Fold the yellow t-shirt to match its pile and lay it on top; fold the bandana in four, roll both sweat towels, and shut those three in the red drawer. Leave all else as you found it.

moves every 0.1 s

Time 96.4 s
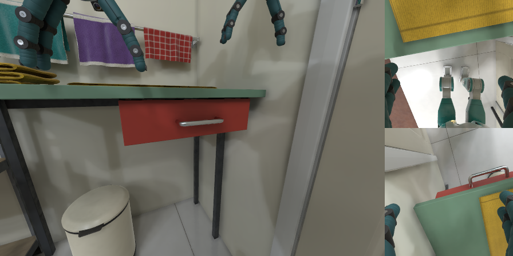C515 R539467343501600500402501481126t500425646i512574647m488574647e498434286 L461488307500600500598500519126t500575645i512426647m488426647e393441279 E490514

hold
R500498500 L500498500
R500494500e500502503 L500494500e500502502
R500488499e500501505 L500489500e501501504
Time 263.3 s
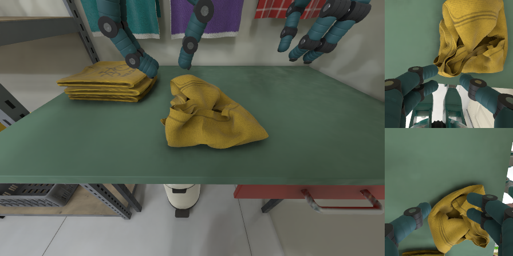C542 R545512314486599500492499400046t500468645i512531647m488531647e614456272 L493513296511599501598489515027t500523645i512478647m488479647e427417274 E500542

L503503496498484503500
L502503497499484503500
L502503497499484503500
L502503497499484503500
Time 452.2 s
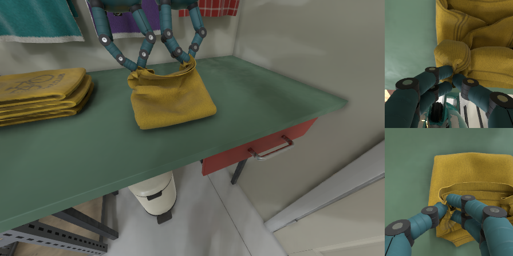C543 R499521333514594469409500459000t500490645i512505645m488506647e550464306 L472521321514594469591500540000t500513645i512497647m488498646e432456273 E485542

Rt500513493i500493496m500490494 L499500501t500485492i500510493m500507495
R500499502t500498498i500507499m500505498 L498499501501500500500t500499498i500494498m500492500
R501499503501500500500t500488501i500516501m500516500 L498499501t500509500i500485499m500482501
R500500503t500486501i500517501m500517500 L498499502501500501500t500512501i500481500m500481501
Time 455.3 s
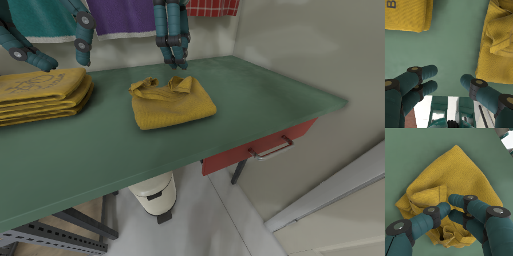C543 R496522325505600491473493404000t500492644i512508646m488507646e564464308 L452515304504599490591500540029t500524645i512477646m488477646e403441255 E485542

R495505491502483502500 L489499485501500501500
R495505491501483502500e500499500 L490500485501500500500
R495505491501484502500 L490500485501500500500
R495505492502484502500 L489500485501500501500
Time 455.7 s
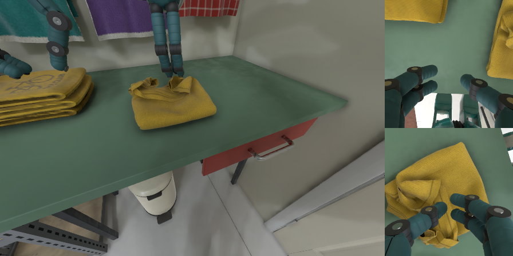C543 R493524321504600495499495400004t500489645i512510646m488510647e564464308 L447515297504600492591500541029t500524645i512477646m488477646e397439249 E485542

R496507492502483502500 L490500486502500501500
R496506493501483502500 L491500486
R497506494501484502500 L491500486501500501500
R498506495502484502500 L491500487501500501500
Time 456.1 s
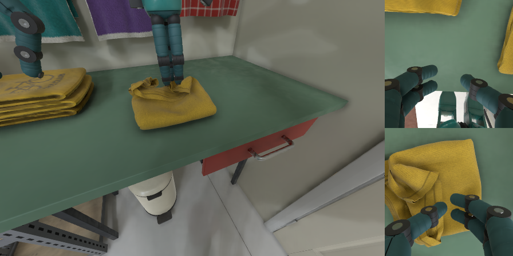C543 R492527318502600498524498403004t500489645i512510646m488510647e564466308 L443515291503600494591500541029t500524645i512477646m488477646e392438243 E485542

R499507496502484502500 L491499487501500501500
R499512497501489501500 L487500481502500501500e488494480
R500518498500495500500 L483501474503500501500
R500525499 L481503470503500501500
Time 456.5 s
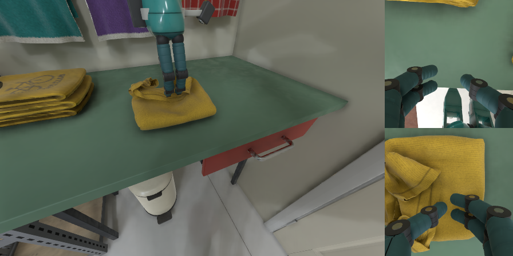C543 R491533317500600500537500407004t500489645i512510646m488510647e565469307 L437515282501600498591500541029t500524645i512477646m488477646e387437234 E485542

R500530499 L482504470503500502500
R500520500500500501500 L489503482
L497501494
L500500500
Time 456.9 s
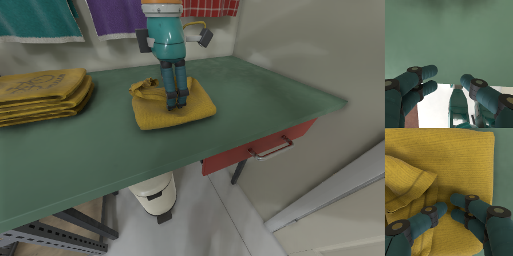C543 R492540317500600500537500407004t500489645i512510646m488510647e565474307 L433516275500600500591500541029t500524645i512477646m488477646e382437226 E485542

hold
hold
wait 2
L499500500
hold
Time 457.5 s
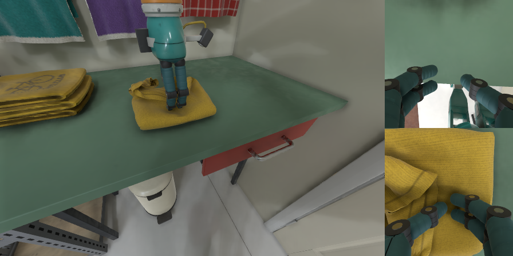C543 R492540317500600500537500407004t500489645i512510646m488510647e565474307 L433516275500600500591500540029t500524645i512477646m488477646e382437226 E485542

hold
hold
R500505500
R500508500
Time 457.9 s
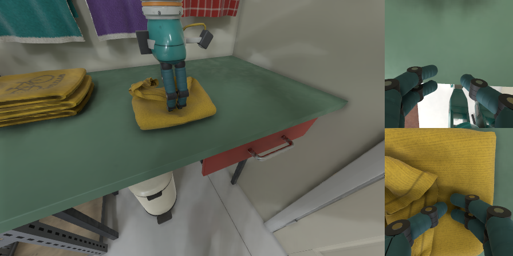C543 R492541317500600500537500407004t500489645i512510646m488510647e565474307 L433516275500600500591500541029t500524645i512477646m488477646e382437226 E485542

R500506500
R500502500
hold
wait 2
B496499500
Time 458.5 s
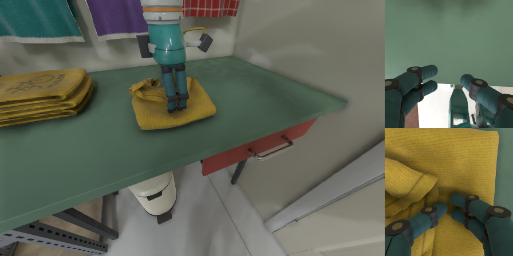C543 R492542317500600500537500407003t500489645i512510646m488510647e565475307 L433516275500600500591500541029t500524645i512477646m488477646e382437226 E485542

Rt500499501m500501500 B485498500
L501499499 B469496500
B455494500
Ri500502502 B448493500
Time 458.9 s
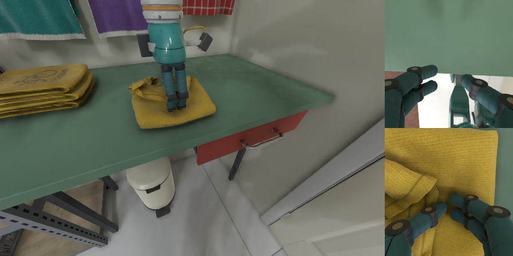C543 R492542317500600500537500407003t500489646i512508646m488509646e565475306 L433516275500600499591500541029t500524645i512477646m488477646e382437225 E485542

Ri500503502m500503501 B449493500
B456494500
B468496500
R499502502 B485498500
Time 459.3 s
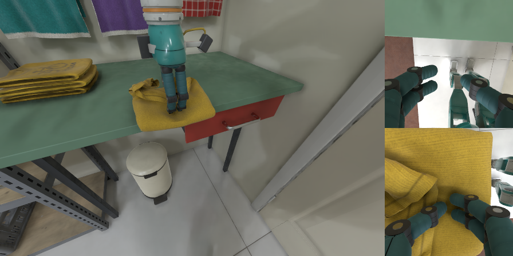C542 R491542317500600500537500407004t500489646i512509647m488510646e565475307 L433516275500600500591500541029t500524645i512477646m488477646e382437226 E485542

hold
Rt500500499i500502500m500499500
Rm500499500
Rt500499500
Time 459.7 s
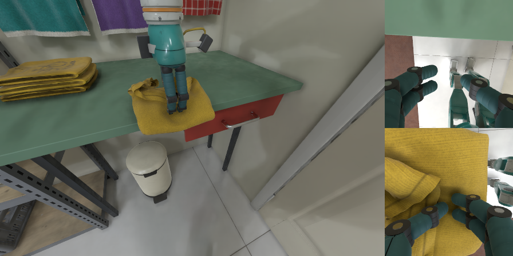C543 R492542316500600499537500407004t500490645i512512647m488511647e565475306 L433516275500600500591500541029t500524645i512477646m488477646e382437225 E485542

Rt500498501
Ri500499500m500498500
hold
hold
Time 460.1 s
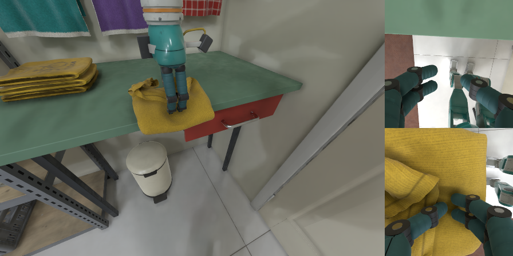C543 R492542317500600500537500407004t500490645i512511647m488510647e565475307 L433516275500600500591500541029t500524645i512477646m488477646e382437226 E485542

Rt500498501m500499499
R500500500
R501498498501500501500
R503494495503499501500
